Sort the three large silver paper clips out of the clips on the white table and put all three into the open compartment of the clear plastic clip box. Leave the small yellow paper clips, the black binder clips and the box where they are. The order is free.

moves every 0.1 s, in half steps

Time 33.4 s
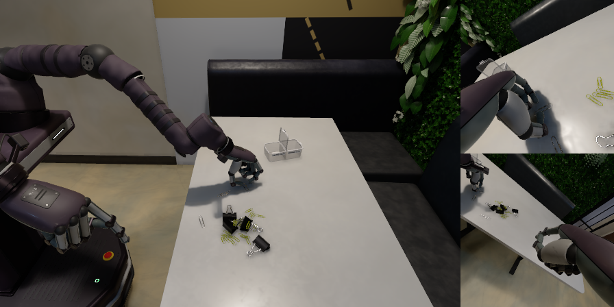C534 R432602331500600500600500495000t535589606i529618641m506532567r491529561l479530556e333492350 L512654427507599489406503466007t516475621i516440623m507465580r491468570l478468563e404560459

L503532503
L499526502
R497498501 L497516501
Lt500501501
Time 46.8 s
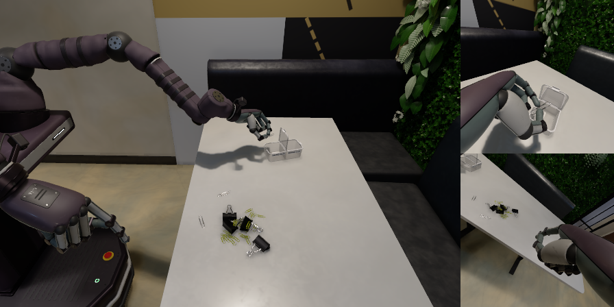C534 R432602331500600500600500495000t535589606i529618641m506532567r491529561l479530556e333492350 L535635472561572466448503414000t517470622i517449623m507464572r491466563l478466557e407559498

hold
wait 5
L498498499
hold
hold
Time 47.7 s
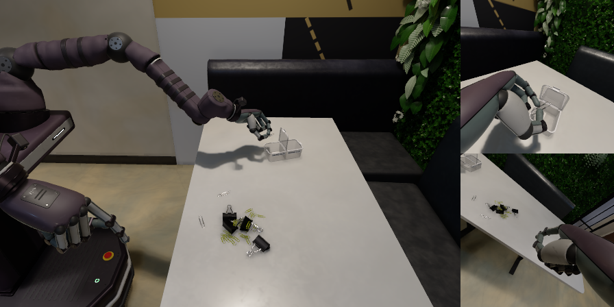C534 R432602331500600500600500495000t535589606i529618641m506532567r491529561l479530556e333492350 L535635472561572466448503414000t517470622i517449623m507464572r491466563l478466557e407560498

L504512499500498500500e501526496
L509526499e508548490
L513540500500496500500e505560485
L514544503500496500500e506564477
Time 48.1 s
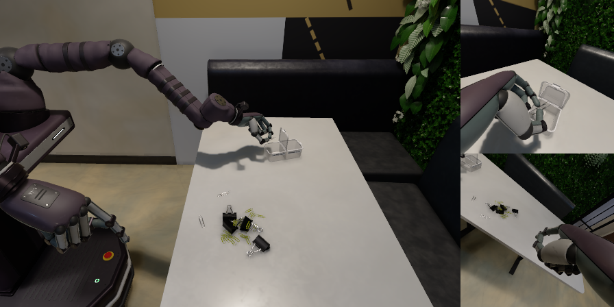C534 R432602331500600500600500495000t535589606i529618641m506532567r491529561l479530556e333492350 L537639472561572467449503414000t517470622i517449623m507464572r491466563l478466557e407565497

L511538504
L508530503
L504518501500498500500
hold
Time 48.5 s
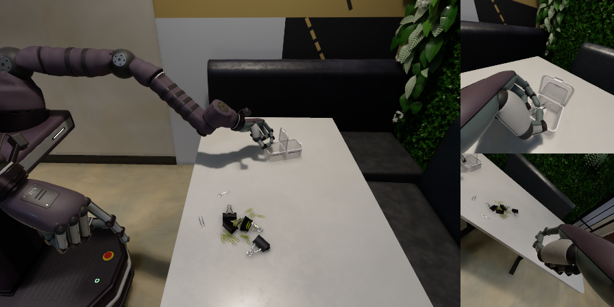C534 R432602331500600500600500495000t535589606i529618641m506532567r491529561l479530556e333492350 L539644472561572468450503413000t517470622i517449623m507464572r491466563l478466557e408572494

hold
hold
hold
Li500501500
Lt500499500
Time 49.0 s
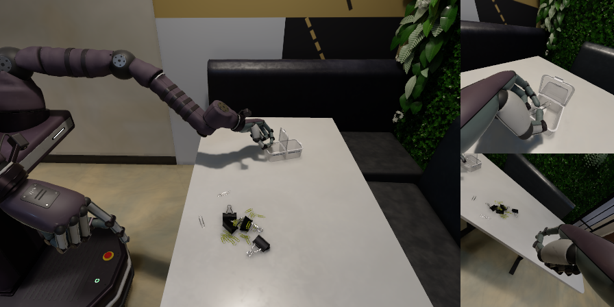C534 R432602331500600500600500495000t535589606i529618641m506532567r491529561l479530556e333492350 L539645472562572468451503413000t517470622i517449623m507464572r491466563l478466557e408573494

Lt500501500i500499500
Lt500504500i500497499
Lt499506500i499494500
Li499492500m500500503r500501503l500501503
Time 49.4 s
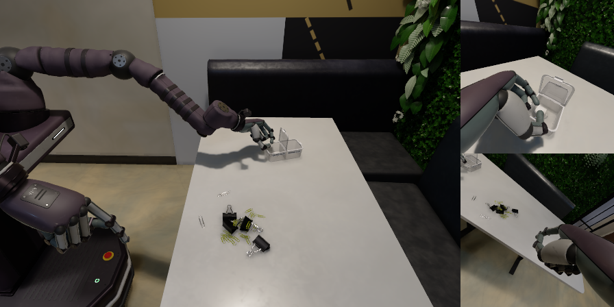C534 R432602331500600500600500495000t535589606i529618641m506532567r491529561l479530556e333492350 L539645472562572468451503413005t516475622i517445623m507464572r491466563l478466557e408573494

Lm500501506r500501505l500502504
Lm500501506r500501506l500502504
Lm500500504l500501503
Lm500500502
Lm500500502r500500501
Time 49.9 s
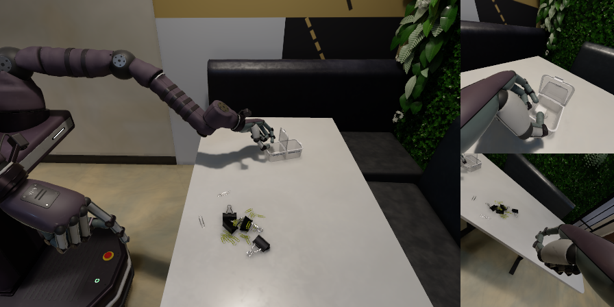C534 R432602331500600500600500495000t535589606i529618641m506532567r491529561l479530556e333492350 L539645472562572468451503413008t516476622i516440623m507465578r491468569l478468562e408573494

Ll500500501
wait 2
L487478500
L477460494
L458446475502502501500e492438542
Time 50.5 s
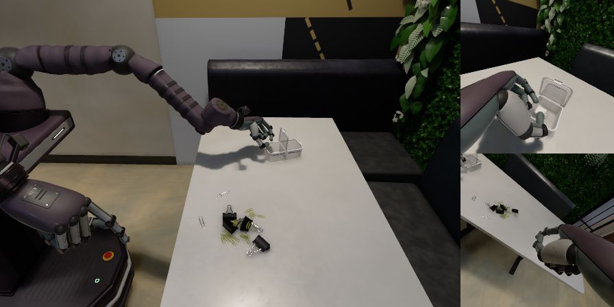C534 R432602331500600500600500495000t535589606i529618641m506532567r491529561l479530556e333492350 L538642472562572468451503413008t516476622i516440623m507465580r491468570l478468563e407569496

L440448452503506503500e493436538
L428462425508512507500
L424478407513520511500
L422496395518526515500
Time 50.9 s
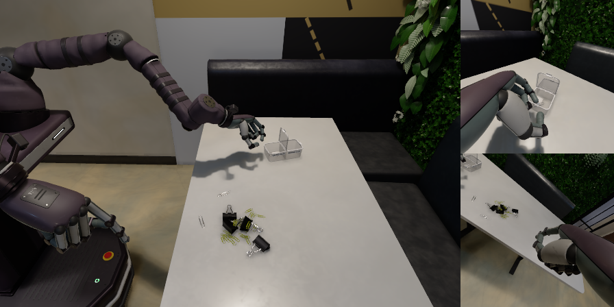C534 R432602331500600500600500495000t535589606i529618641m506532567r491529561l479530556e333492350 L525636459557576468445506417008t516476622i516440623m507465580r491468570l478468563e406559500

L420506393521528518500
L421510391523530518500
L423512391523530518500
L422512393523530518500
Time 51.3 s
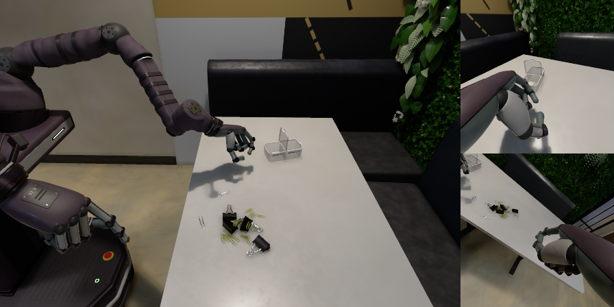C534 R432602331500600500600500495000t535589606i529618641m506532567r491529561l479530556e333492350 L512638441543585470431510428008t516476622i516440623m507465580r491468570l478468563e406552495

L425512392523532520500
L423512391523532520500
L423514391523532520500
L423514391523530518500
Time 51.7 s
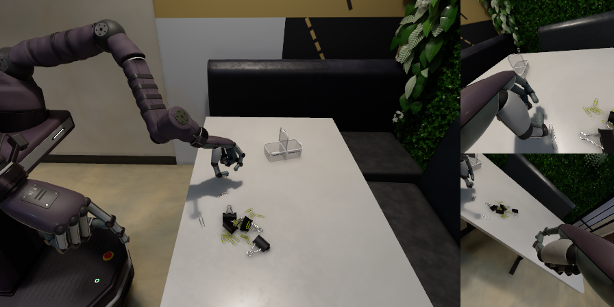C534 R432602331500600500600500495000t535589606i529618641m506532567r491529561l479530556e333492350 L499641424528593475418510443008t516476622i516440623m507465580r491468570l478468563e405548486

L423516391523530518500
L423518391523530518500e492496417
L425522392523530518500
L426526395520526515500
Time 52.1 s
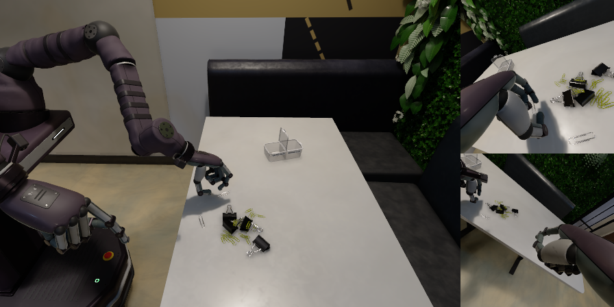C534 R432602331500600500600500495000t535589606i529618641m506532567r491529561l479530556e333492350 L486645406515598484409507459008t516476622i516440623m507465580r491468570l478468563e404547473

L430526402516522514500
L439524418
L453518440505508504500
L471512462
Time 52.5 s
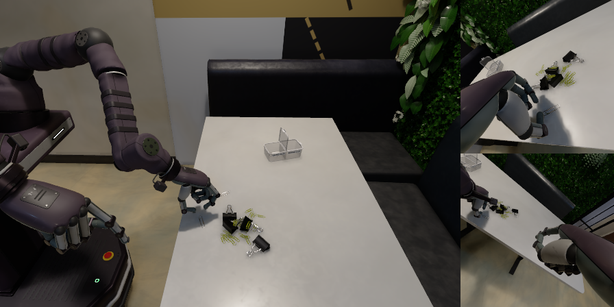C534 R432602331500600500600500495000t535589606i529618641m506532567r491529561l479530556e333492350 L477649394509599489406505467008t516476622i516440623m507465580r491468570l478468563e403549462

L483506482
hold
hold
hold
hold
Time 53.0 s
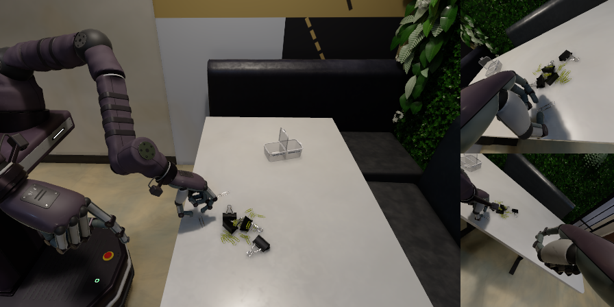C534 R432602331500600500600500495000t535589606i529618641m506532567r491529561l479530556e333492350 L475650391509599489406505467008t516476622i516440623m507465580r491468570l478468563e402550460

L510510497
L517524493500498500500
L517534493
L510536497
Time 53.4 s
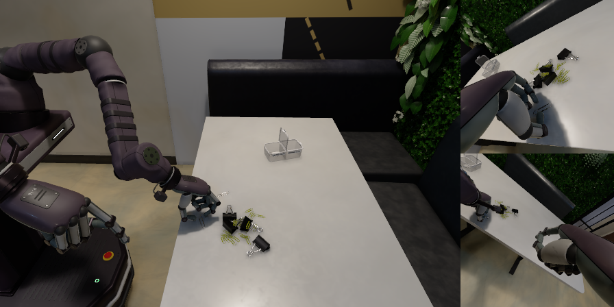C534 R432602331500600500600500495000t535589606i529618641m506532567r491529561l479530556e333492350 L478654390509599490406505467008t516476622i516440623m507465580r491468570l478468563e402554458

L502532501
L499526502
L499516502
hold
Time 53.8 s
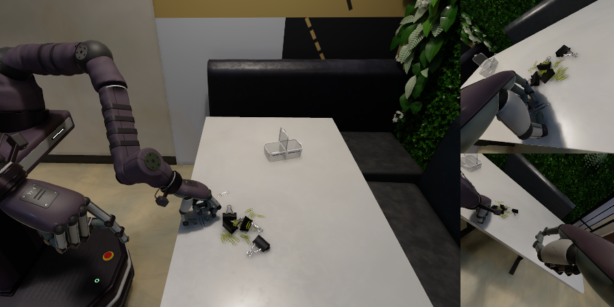C534 R432602331500600500600500495000t535589606i529618641m506532567r491529561l479530556e333492350 L478657390509599489406505466008t515476621i516440623m507465580r491468570l478468563e402557457

hold
hold
Lt501496502i500505500
Lt501496501
Li500505499
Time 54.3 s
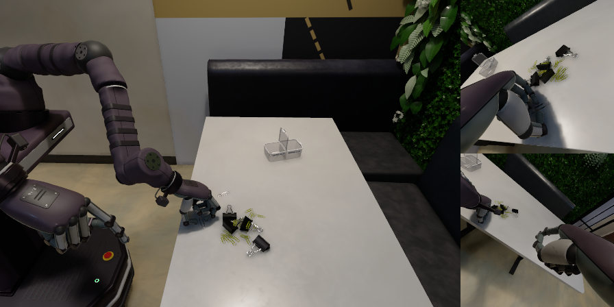C534 R432602331500600500600500495000t535589606i529618641m506532567r491529561l479530556e333492350 L478657390509599489406505466004t516474620i516443623m507465580r491468570l478468563e402557457

Li501506500
hold
Lt500502502i500501500
Lt500499501i500502499m500499499r500500499l500500499
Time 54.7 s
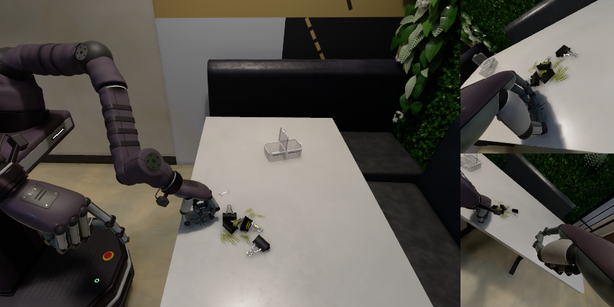C534 R432602331500600500600500495000t535589606i529618641m506532567r491529561l479530556e333492350 L478657390509599489406505466001t516473620i517447623m507465580r491468570l478468563e402557457

Lt500498500i500502498m500500496r500500496l500500497
L497506503
L499498504t500498501i500502499m500500496r500500496l500499497
L499490504m500500496r500499496l500499497
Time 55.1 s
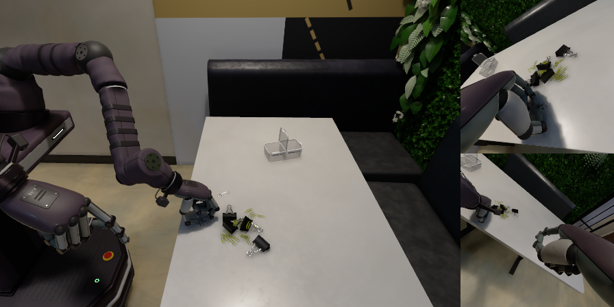C534 R432602331500600500600500495000t535589606i529618641m506532567r491529561l479530556e333492350 L478657390509599489406505466000t516470620i517448622m507465575r491468565l478468559e402557457

L499482504m500500496l500499497
L499474504t500498500i500503499m500499497r500499497l500499497
L497466501i500503500r500499499
L497464501
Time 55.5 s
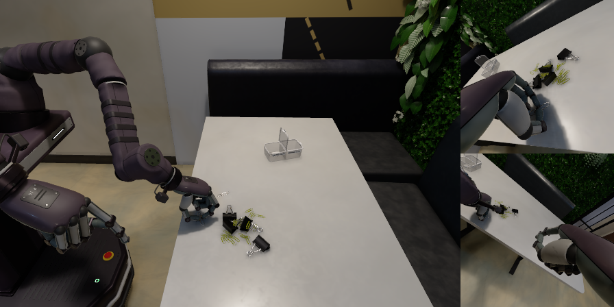C534 R432602331500600500600500495000t535589606i529618641m506532567r491529561l479530556e333492350 L478653390509599489406505466000t516470622i517449623m507464571r491466562l478467556e402554458

L497464501r500500501
L499468502m500500501l500500501
L499478502
hold
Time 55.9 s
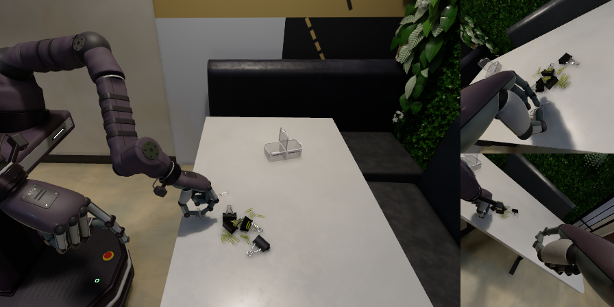C534 R432602331500600500600500495000t535589606i529618641m506532567r491529561l479530556e333492350 L478649390509599489406505466000t516470622i517449623m507464572r491466563l478467556e402551458

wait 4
L499496504
hold
hold
L499498504
hold
hold
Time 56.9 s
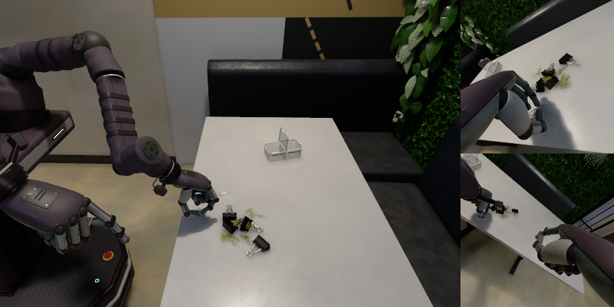C534 R432602331500600500600500495000t535589606i529618641m506532567r491529561l479530556e333492350 L478649390509599489406505466000t516470622i517449623m507464572r491466563l478467557e402551459

L510480520502502501500
L525462538504504499500e505484529
L541446560512512496500
L549442572519522494500
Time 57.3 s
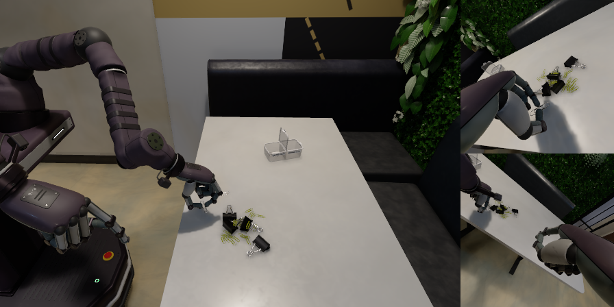C534 R432602331500600500600500495000t535589606i529618641m506532567r491529561l479530556e333492350 L481644395510599492405506469000t516470622i517449623m507464572r491466563l478467557e402548462

L553448579524530491500
L554456582527534490500
L554468582529534489500
L556476584529534489500
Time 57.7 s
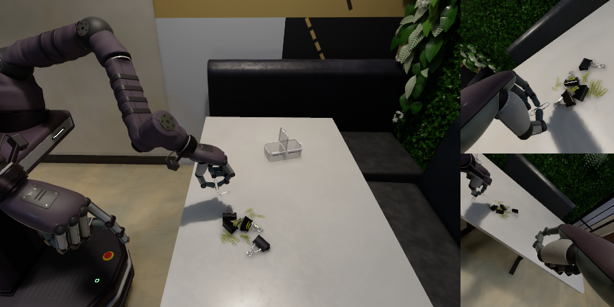C534 R432602331500600500600500495000t535589606i529618641m506532567r491529561l479530556e333492350 L491637409514599504402515488000t516470622i517449623m507464572r491466563l478467557e402543469

L556484583529534489500
L558488585529534489500
L557494587531536489500t500497498i500504498
L555494586532536488500t500496498i501504498m500500499r500500499l500500499
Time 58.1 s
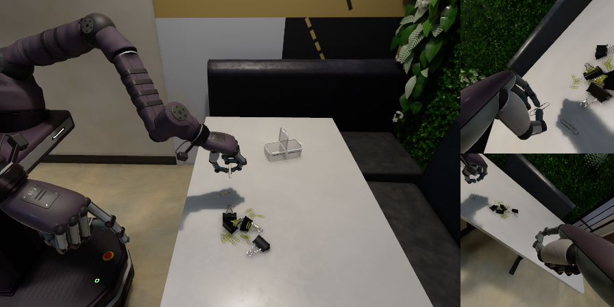C534 R432602331500600500600500495000t535589606i529618641m506532567r491529561l479530556e333492350 L501635423523596518403521510000t516470621i517449623m507464572r491466563l478467557e403542475

L555496586530536487500
L555496586529534489500r500499499
L556498589529534489500
L555498586529536489500
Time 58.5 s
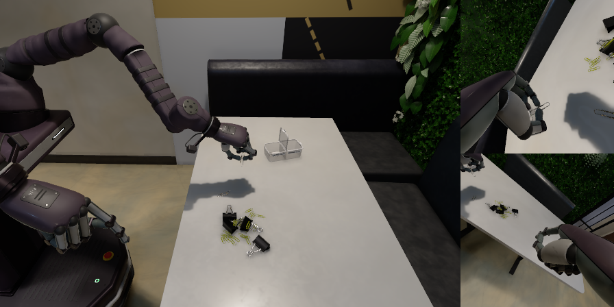C534 R432602331500600500600500495000t535589606i529618641m506532567r491529561l479530556e333492350 L511634437533590529409523533000t516470621i517449624m507464571r491465562l478467556e404543481

L554498588529536489500
L554498588529536489500
L556500589529534489500
L556504591529534489500
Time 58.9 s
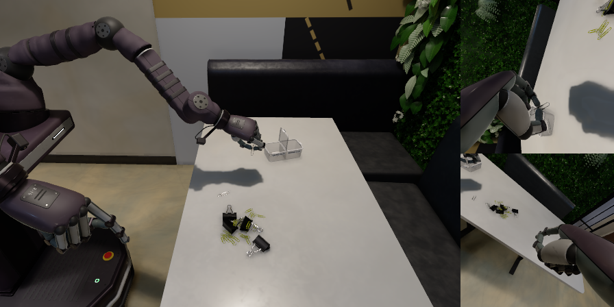C534 R432602331500600500600500495000t535589606i529618641m506532567r491529561l479530556e333492350 L521633452545582536419521555000t516470621i517449624m507464571r491465562l478467556e405547490

L559508594527532490500
L560512597522528491500e507586566
L553512588515520494500e507586555
L543510572508512496500e502574539
